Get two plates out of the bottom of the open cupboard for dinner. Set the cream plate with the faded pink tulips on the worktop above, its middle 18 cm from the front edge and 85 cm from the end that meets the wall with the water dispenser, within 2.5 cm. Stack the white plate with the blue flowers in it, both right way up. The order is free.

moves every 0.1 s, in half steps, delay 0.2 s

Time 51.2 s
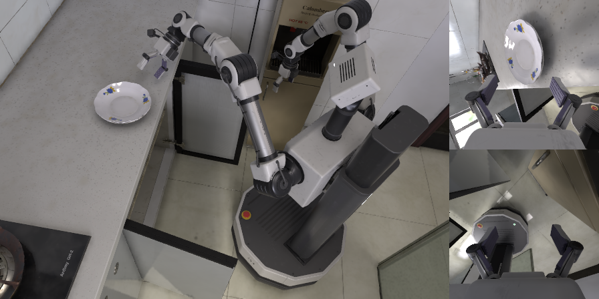C554 R588778545501600500575500566096e618659511 L445718489443562445544579543096e522678455

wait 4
L500500497
hold
hold
hold
L504514498499500502460
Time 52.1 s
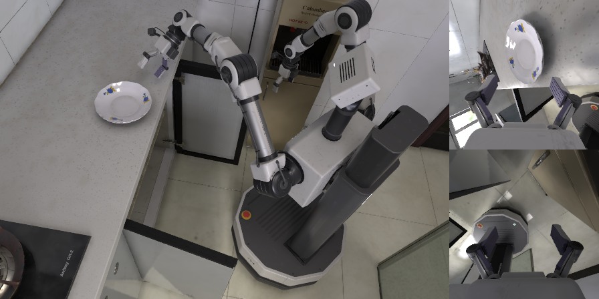C554 R588778545501600500575500566096e618659511 L444718489443562445544579543096e522678455

L506530500497500503460
L507544501496500505460
L504552498495500506460
L501546496496500505476
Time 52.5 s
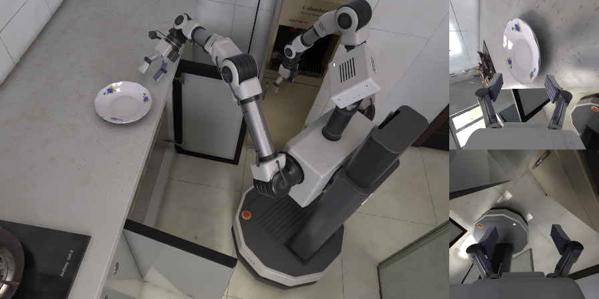C554 R588778545501600500575500566096e618659511 L445724489442560444543580541055e523679457

L498534493
L497518495
hold
L501498498
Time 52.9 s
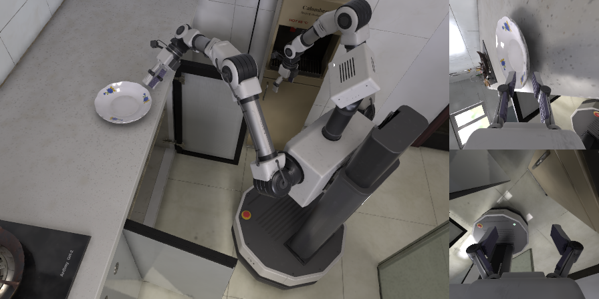C554 R588778545501600500575500566096e618659511 L445732489441557443541582540032e522681458

hold
hold
hold
L494508489
L483516480
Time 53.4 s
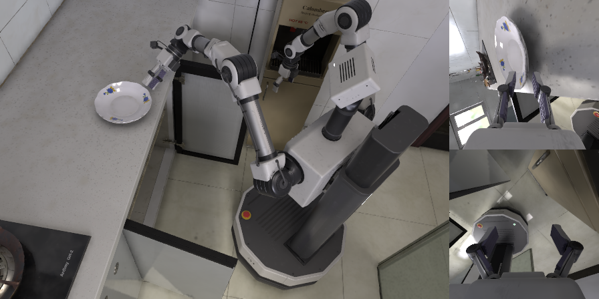C554 R588778545501600500575500566096e618659511 L445732489441557443541582540032e522681458

L478520476
L480518477
L484516481
L486512485
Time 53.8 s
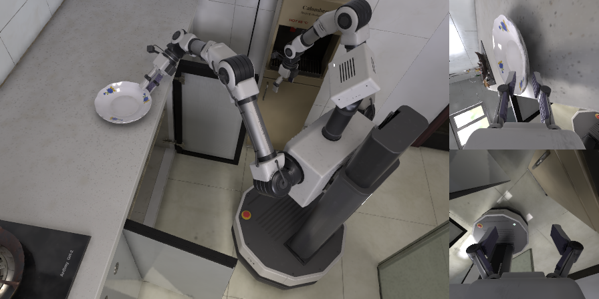C554 R588778545501600500575500566096e618659511 L441736485441557443541582540032e519681456

L491508489
hold
hold
L501498498500500500468
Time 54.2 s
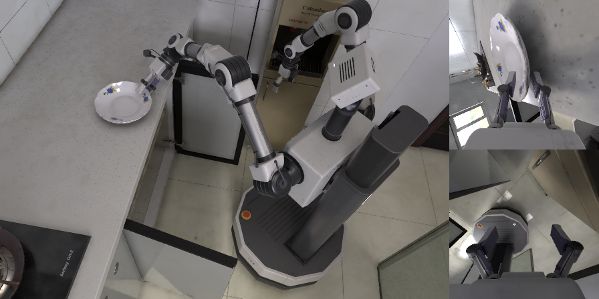C554 R588778545501600500575500566096e618659511 L439738483441557443541582540032e517681455

hold
hold
hold
hold
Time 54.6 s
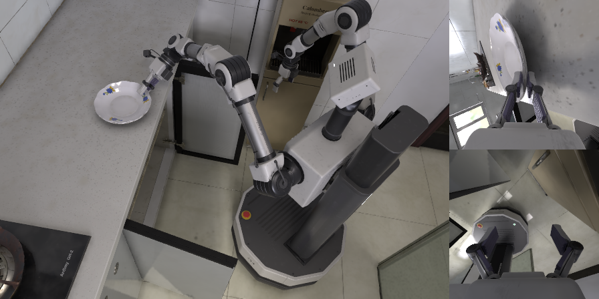C554 R588778545501600500575500566096e618659511 L439738483441557443541582540011e517681455

hold
hold
hold
hold
hold
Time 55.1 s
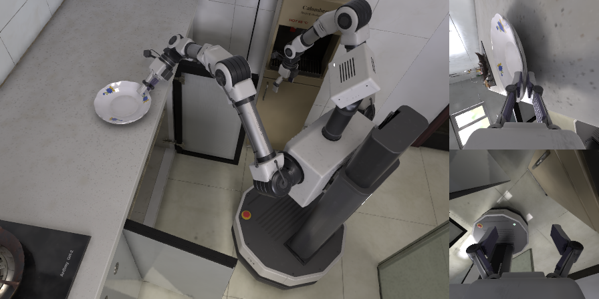C554 R588778545501600500575500566096e618659511 L439738483441556442541583539011e517681455

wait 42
L500498497
L489496488
L477496478
L465498467
L460500463
L459500462
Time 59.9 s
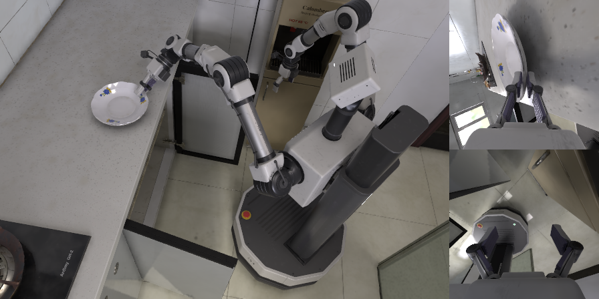C554 R588778545501600500575500566096e618659511 L434737479441556442541583539010e514681453

L460500463
L469502468
L476502476
L488502487
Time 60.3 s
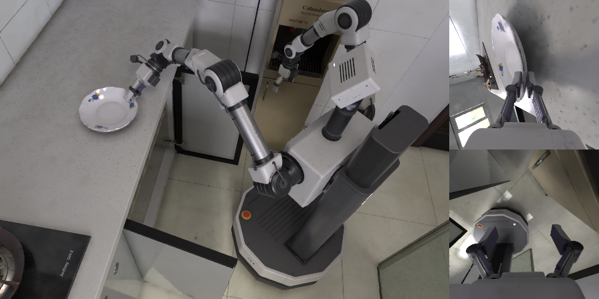C554 R588778545501600500575500566096e618659511 L426737472441556442541583539011e508681448

hold
hold
L501500498
hold
hold
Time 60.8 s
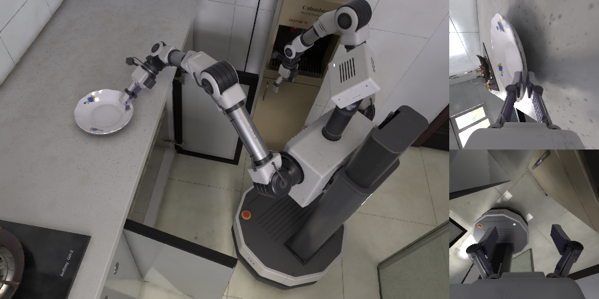C554 R588778545501600500575500566096e618659511 L424738470441556442541583539011e507681447

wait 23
L501500498504500498521
hold
hold
hold
L504494501
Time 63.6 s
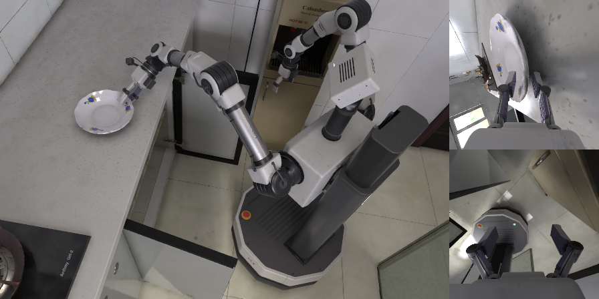C554 R588778545501600500575500566096e618659511 L424738470441557443541582540032e507681446

L512486508
L521478516
L527474524
L532468530500500500510
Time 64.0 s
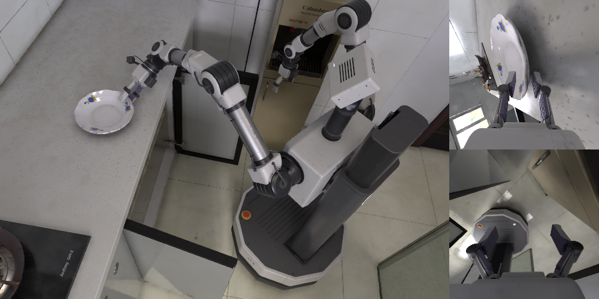C554 R588778545501600500575500566096e618659511 L426736472441558443541582540032e509680447

L540458537
L545452539500500500540
L548446542500500500539
L544448538500500500540
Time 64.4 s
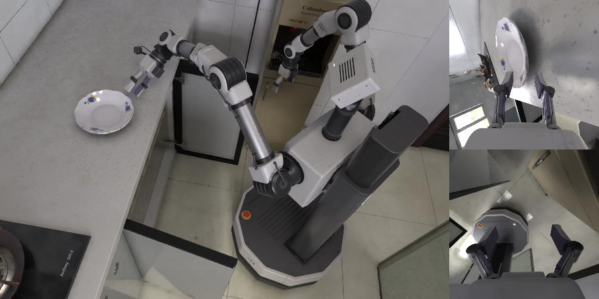C554 R588778545501600500575500566096e618659511 L434728480441558443541582540053e515679451

L533458529500500500520
L520474517
L509486508
hold
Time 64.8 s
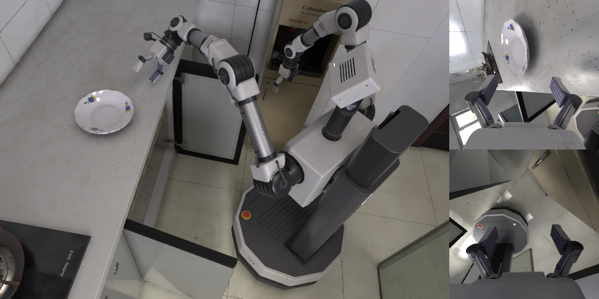C554 R588778545501600500575500566096e618659511 L441719487441558443541582540096e520679455

hold
hold
hold
hold
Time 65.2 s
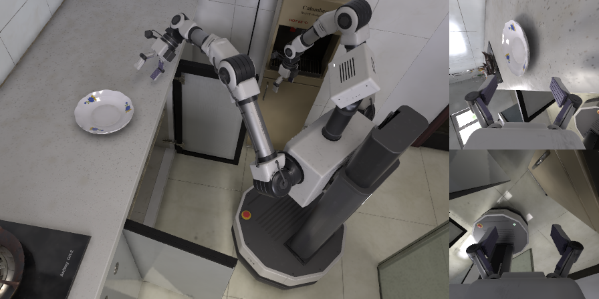C554 R588778545501600500575500566096e618659511 L441719487441558443541582540096e520679455

hold
hold
hold
hold
